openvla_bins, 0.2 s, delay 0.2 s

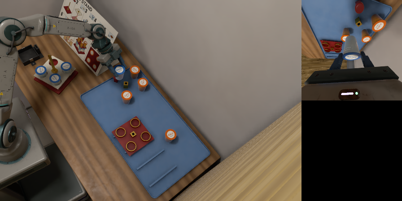R -151 -148 1329, 42 69 59, 55 -71 44, 56. Base. Camera 1330, 12 -46 -88

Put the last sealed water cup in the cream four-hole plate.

94 113 127 126 135 138 107 128 128 128
